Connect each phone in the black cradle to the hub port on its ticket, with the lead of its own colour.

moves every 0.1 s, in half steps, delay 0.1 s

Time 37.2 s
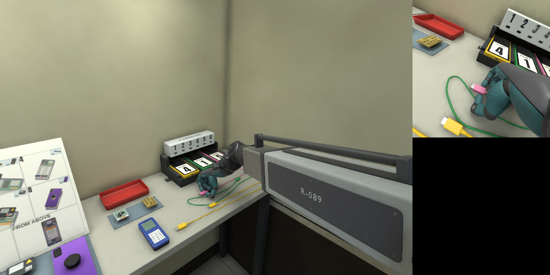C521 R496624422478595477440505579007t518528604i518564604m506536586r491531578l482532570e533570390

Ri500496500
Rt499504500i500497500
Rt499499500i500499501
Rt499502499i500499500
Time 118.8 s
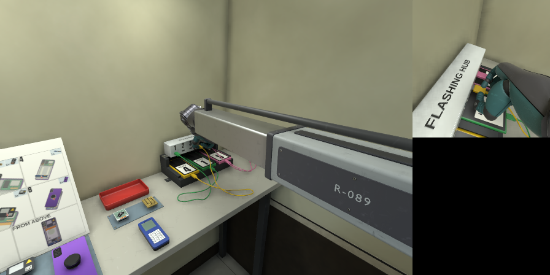C521 R491600475470592526583512554000t518535604i519559603m507532570r492529564l483531557e496551423

R499504511500498500500
R499502511500496500500
R499502511499496501500
R498504510497496500500
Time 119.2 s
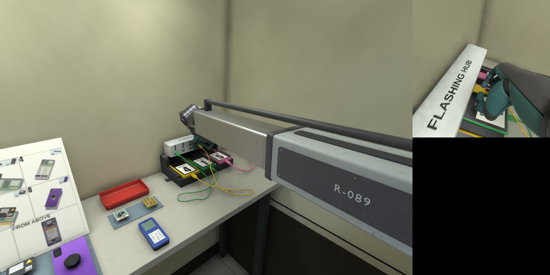C521 R491600476470592526582511556000t518535604i519559603m507532570r492529564l483531557e497551423

R498504510499496499500
hold
hold
R500502508502500496500t504515492i502488493
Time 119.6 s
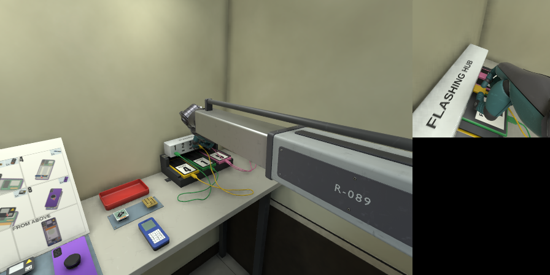C521 R491600476470592525581511557000t517535604i519560603m507532570r492529564l483531557e497551423

R500500506508500490500t502505497i501496498r500500499l501500500
R500500503509500486500t500499500i499500500r500500501l500500501
R500498503508500488500i495501500r499500500l500500501
R501498504505500493500t500498500i498500500r499500500l500500501
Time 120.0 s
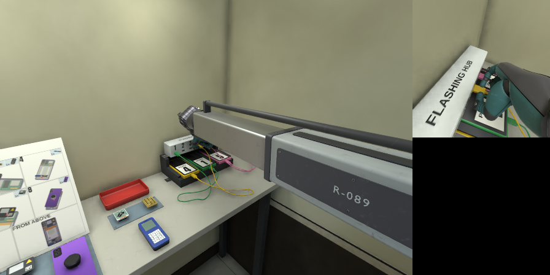C521 R491600476476593529581503558000t517534604i520561604m507532570r492529565l483531557e494552421

Ri499501500r500500499l501500500
R501500501t501496501i500503500l501500500
Rt501495500i499504500
hold
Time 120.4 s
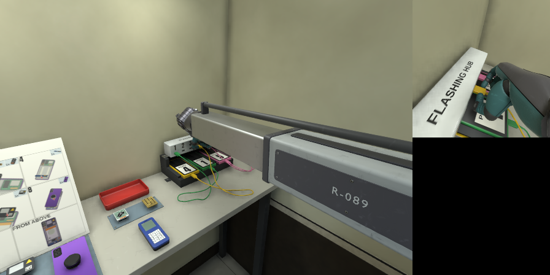C521 R491599477478593531581500558002t517531605i519563604m507532570r492529565l483531557e494553420

Rt500499499m500501506r500500503l500500504
Rm500501510l500501509
Ri500500501m500502511r499501509l500501507
R501500499t500501500m499502509
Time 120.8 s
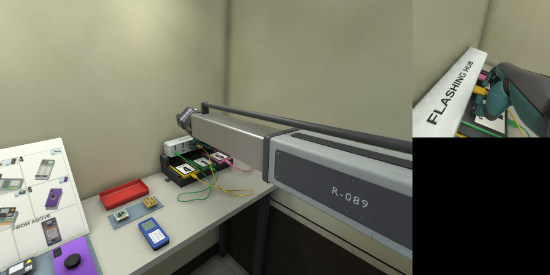C521 R491600477478593531581501558006t518529604i518566604m507533577r493529568l482531562e494553420

Rm499502506r499501506l500500505
R501498499l500501506
Rm500501503r500501503l500500504
Rm500501503r500501502l500501502
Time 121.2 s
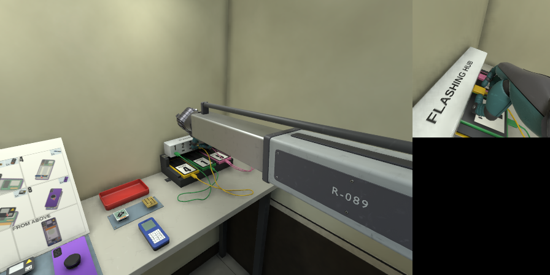C521 R491599476478593531581501558006t518529604i518566605m506535584r491530576l482531568e494553420

Rm500501502l500501502
R504490499t500497500i500503500
R509472492t499495500i499505500
R520458477i499504500
R535454458t500498500
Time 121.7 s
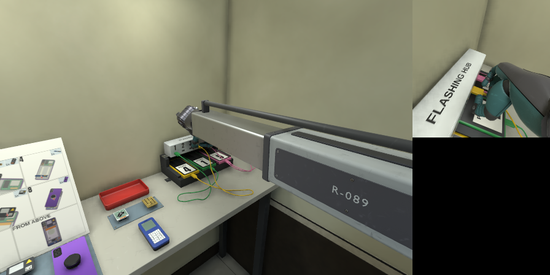C521 R492596475478593531582501558011t517526604i518569605m506536586r492531578l482532570e496548418

R548454440
R556456431
R557458429
R557458432
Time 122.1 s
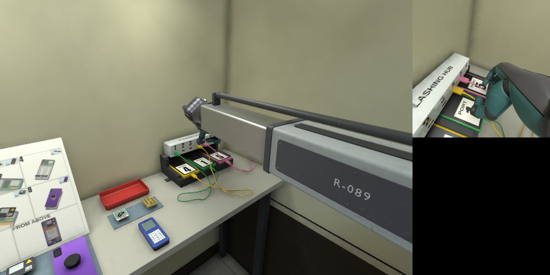C521 R502586462477592531581501558013t517525604i517570605m506536587r492531578l482532570e507540403

R551464440
R538472455
R523482471
hold
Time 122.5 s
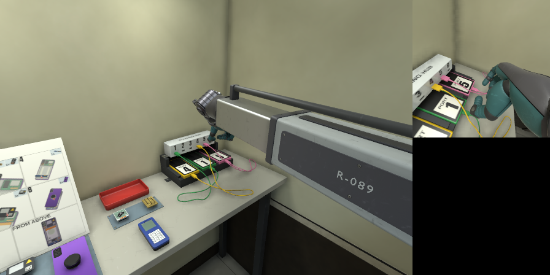C521 R512579450477592531581501558013t518525604i517570605m506536587r492531578l482532570e514535393

R503500500
hold
hold
hold
